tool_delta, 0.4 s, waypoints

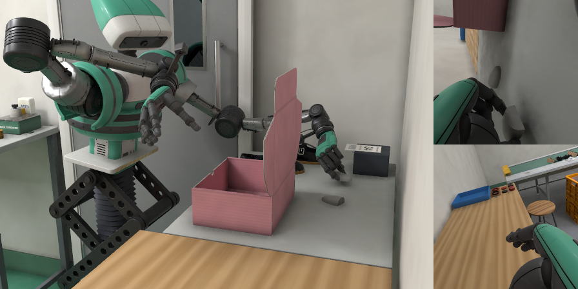R -93 256 1042, 54 62 -56, -69 -5 -72, 96, tips 15 -12 123, 21 106 124, 4 106 125, -13 107 122, -28 104 102. L 374 499 1425, 55 75 -38, 57 0 82, 19, tips 15 -24 124, 16 -71 125, 6 -44 65, -9 -41 58, -21 -40 53. Base. Camera 531, 0 27 96, 100 1 0

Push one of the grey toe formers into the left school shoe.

R500500499500500500500 L478500468500499499486t500496500i500504500m500499500r499498500l500500500 B500500500
